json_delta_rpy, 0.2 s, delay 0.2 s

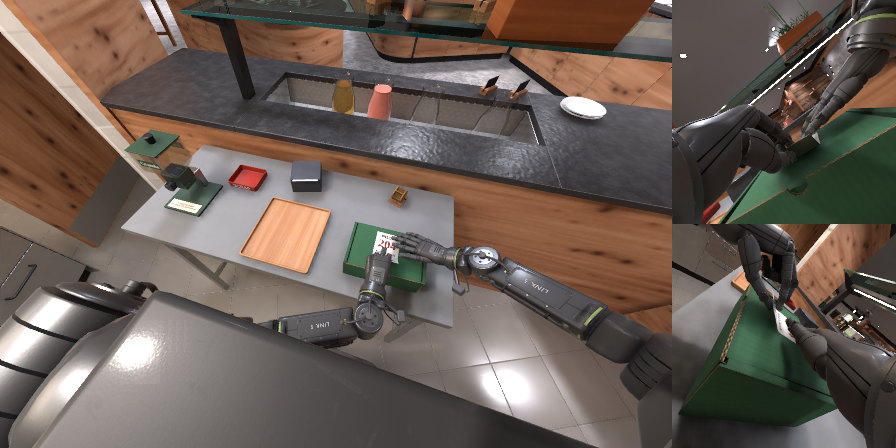R 477 -117 859, 10 28 -96, 31 90 30, 23, tips 47 87 62, 22 118 85, 4 129 85, -15 122 82, -33 103 71. L 435 -31 907, 74 -6 -67, -67 -7 -74, 0, tips 12 -32 104, 19 -43 105, 5 -45 104, -8 -36 47, -18 -35 42. Base. Head 17 56. Camera 121 20 1502, 53 17 -83, 30 -95 0

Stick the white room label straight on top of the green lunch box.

{"right": {"position": {"x": 1.2, "y": -0.4, "z": -3.0}, "index": {"index_x": 0.8, "index_y": 2.3, "index_z": -2.1}, "middle": {"middle_x": -0.1, "middle_y": -0.5, "middle_z": 0.9}}, "left": {"position": {"x": -2.4, "y": -0.6, "z": -0.2}, "rotation": {"roll": 0.0, "pitch": 3.5, "yaw": 0.0}, "grip": 0.24, "thumb": {"thumb_x": 0.1, "thumb_y": 5.6, "thumb_z": 0.1}, "index": {"index_x": 0.0, "index_y": -3.4, "index_z": 0.0}, "middle": {"middle_x": 0.0, "middle_y": -2.5, "middle_z": 0.5}, "ring": {"ring_x": 0.1, "ring_y": 1.2, "ring_z": 4.3}, "little": {"little_x": -0.3, "little_y": 1.6, "little_z": 3.6}}}
